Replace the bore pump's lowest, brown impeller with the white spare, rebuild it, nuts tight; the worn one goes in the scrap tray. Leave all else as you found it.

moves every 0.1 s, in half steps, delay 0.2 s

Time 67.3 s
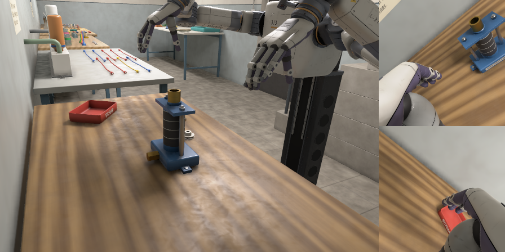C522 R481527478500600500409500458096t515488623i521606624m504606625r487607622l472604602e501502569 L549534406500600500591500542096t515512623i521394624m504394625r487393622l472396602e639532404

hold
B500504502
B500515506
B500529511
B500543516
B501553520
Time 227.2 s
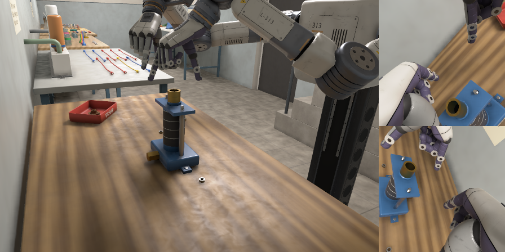C522 R475534457500600500473500404069t515488623i515602625m506544574r490540566l479539560e515523545 L494536421500600502599499512071t515512623i515394624m506457574r490460566l479461559e587527400

R500558511497514492500t500511496i500489488 L540508413514514502500t500489490i500511494
R502572512495516491500t500511490i501488483 L546514398516518503500t501489484i500511488e558524436
R500582515495518491500t501512483i501490485 L547530396517518501500t501490486i501512483
R502586516496520489500t501510486i501491493 L542550407513516499500t501488492i501510488
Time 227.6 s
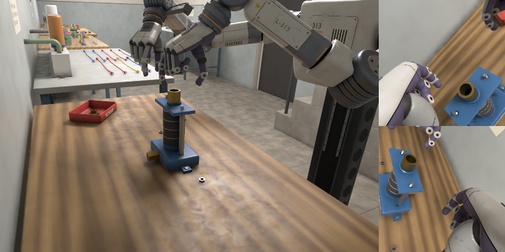C522 R475542459503600499467500406043t515505622i515583618m506544574r490540566l479539560e515525548 L500538409500600509600500505041t515491617i515413622m506457574r490460566l479461559e592530393

R500588520494520489500t501512492i501490499 L532580431511512500500t501490497i502510494
R501588518494520489500t501511497i501495500 L523602451508508501500t500496499i501510499
R499588517494520489500t500504499i500495500 L517616466506506501500t500499500i500505500
R502586516496518489500i500497500 L513616471504504500500i500504500
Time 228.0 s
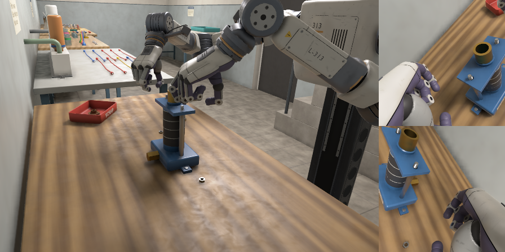C522 R476559462510599494455499411022t517520607i517570608m506544574r490540566l479539560e518534555 L507549393501599517600500495020t517477606i517428607m506457574r490460566l479461559e603536384

R500580515495516491500t500499500 L511614474503504499500i500502500
R501570513496514494500t500503500i500499500 L510604478t501497500
R499554508t501504500 L508584486502502501500t500498500
R501536503t500501500i500498499 L503558493t501496498i501505498m500500499r500500499l500500499
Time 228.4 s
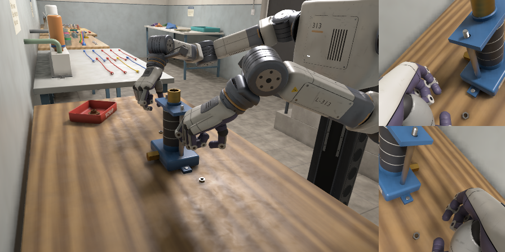C522 R476575465516598489444500417017t517523606i517567608m506544574r490540566l479539560e522542560 L510572387502598520600500492017t516477607i517433608m506457574r490460566l479461559e610548384

R500518500t500502499i501495498m500500499r500500499l500500499 L501530498t500499500i500501500m500499500r500499500l501500500
R500506500500500500500t500499500i500499500m499500500r500500501l500499500 Lt501494498i501506498m500500498r500500499l500500499
R500500500t500501501i500502501m500500501r500500501l500500501 Lt500499501i500498501m500500501r500500501l500500501
Rt500501501m500500501l500500501
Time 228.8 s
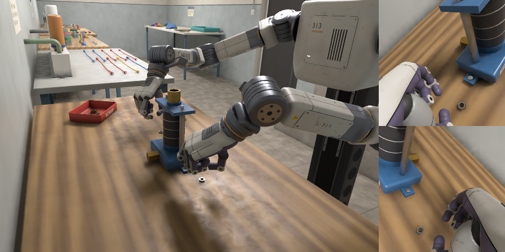C522 R476582465516598488442500418012t517526606i518564607m506544574r490540565l479539559e524545561 L511582386501598521600501491013t517473606i518435607m506456574r490459566l479461559e612553386

Lt500502501
R509510495500506500500l500500499 L502512510
R519526486500516500500 L504528521500496500500
R527542483501522498500 L505544528
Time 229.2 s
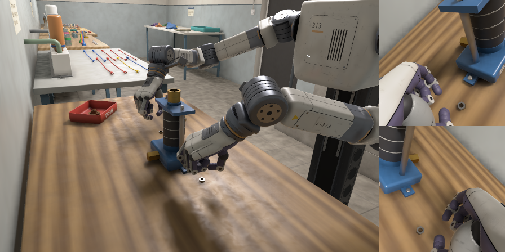C522 R476582465516598488442500419013t517527607i518567608m506544575r490540566l479539560e524545561 L511582386501598521600501491012t517472606i518433608m506457574r490460566l478461560e612553386

R528548481498522499500e510518502 L504548526501496498500
R521548487500516500500 L502544516
R509540493500508500500 L501536507
R503526499 L499522502
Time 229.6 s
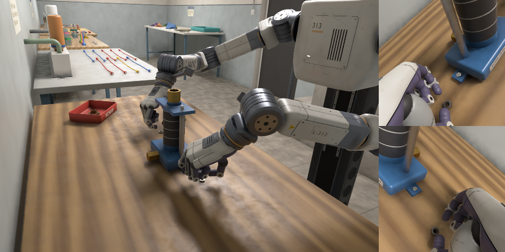C522 R481590462515598486431500427013t517527607i518567608m506544575r490540566l478539559e526548561 L512590391502598521600500493012t517472606i518433608m506457574r490460566l478461560e614557387

hold
L500502500
hold
Li499500500
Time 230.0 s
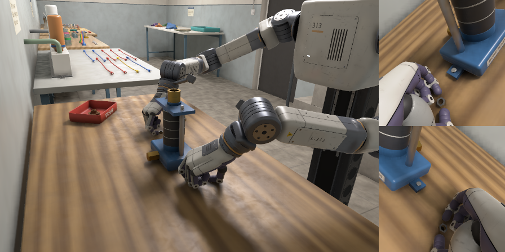C522 R482594462515598486430500429013t517527606i518567608m506544575r490540566l478539559e527550561 L512594392502598521600500494013t517472606i518433608m506457574r490460566l478461560e615559389

Rt500505500i500495500 Lt500495500i500505500
hold
Ri500495500 Li501505500
Ri501495500 Li501505500
Ri501495500 Li500505500
Rt500502500i500495500 Lt500498500i500505500
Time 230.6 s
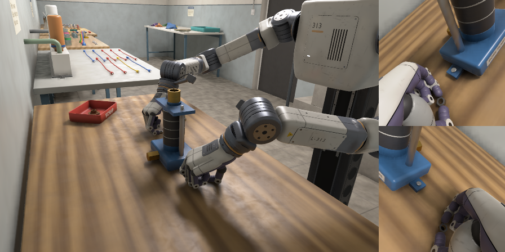C522 R482594462515598486430500429006t517531606i518562608m506544574r490540566l478539559e527550561 L512594392502598521600500494006t517468606i518438608m506457574r490460566l478461560e615559389

Rt500503500i500495500 Lt500497500i500505500
Rt500500499i500499499r500500499 Lt500500499i500501499r500500499
Rt501502498i501497497m500500497r500500497l500501498 Lt501498498i501503497m500500498r500500497l501500498
Rt501503498i501496497l501500497 Lt501497498i501504497m500500497
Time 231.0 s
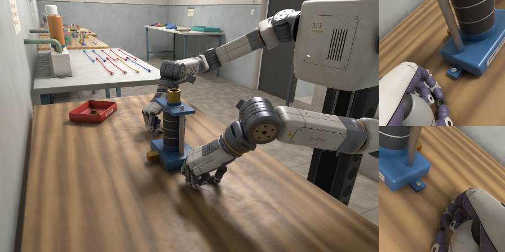C522 R482594462515598485430500429002t517533607i518558608m506544574r490540566l478539559e527550561 L512594392502598521600500494002t517467606i518442608m506457574r490460566l478461560e615559389

R500494500t501504499m500500497r500500497l501501497 L500492500t501496499m500500497r500500497l501500497
R500468500m500500497r500500497l501501498 L500466500t500496499m500500497r500500497
R499436497t499502499i500496499m500500497r500500497l500500498 L497434501t499498499i500503499m500500497r500500497l501500497
R499404491500502500500t499501499i500498499m500500497r500500497l500500498 L497406503t499499499i500502499m500500497r500500497
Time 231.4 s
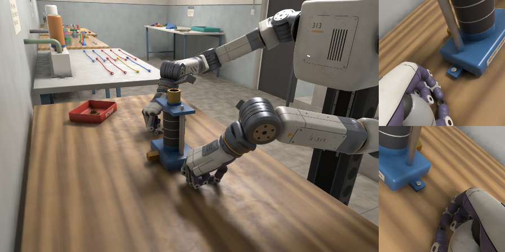C522 R482594462515598486430500429002t518534606i519558607m506544571r490540563l479539557e527550561 L512594392502598521600499494002t518466606i519442607m506457572r490460563l479461558e615559389

R503390484500504500500m500500497r500501498l500501498 L495388507500504500500m500500497r500499498l500499498
R506386472500506500500l500501499 L491382511500506500500m500499498e473444482
R510392463500508500500i501497499m500501500 L488384517498510499500m500499500
R511392455500510500500 L487384520500510500500
